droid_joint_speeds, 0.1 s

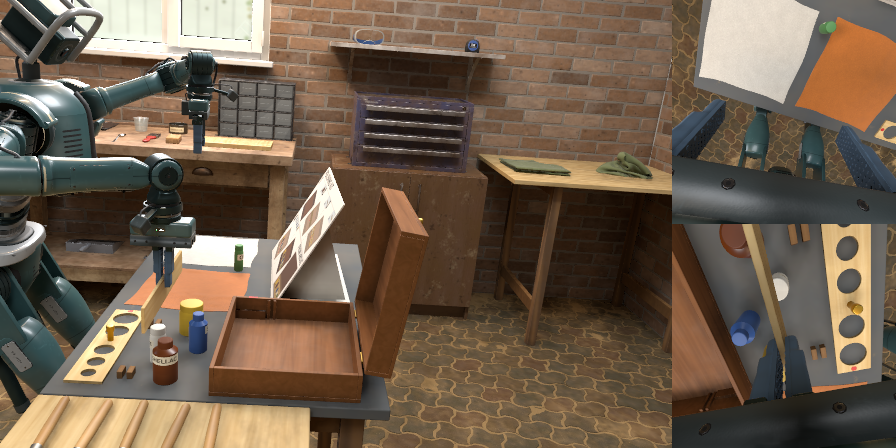R joints 78 85 -79 109 -91 89 -59, 380 -429 949, 1 0 -100, -99 11 -1, 5. L joints 111 31 -87 102 111 -100 74, 406 92 1121, 0 0 -100, 0 -100 0, 110. Torso joints 394. Base. Camera 521 -1559 1404, 15 95 -28, 99 -14 7

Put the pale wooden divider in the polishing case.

[0.15, -0.68, -0.07, -0.95, -0.05, 0.08, -0.27, 1.00, 0.00, -0.01, 0.00, -0.01, 0.00, 0.00, -0.01, 0.00, 0.000, 0.000, 0.000, 0.00]
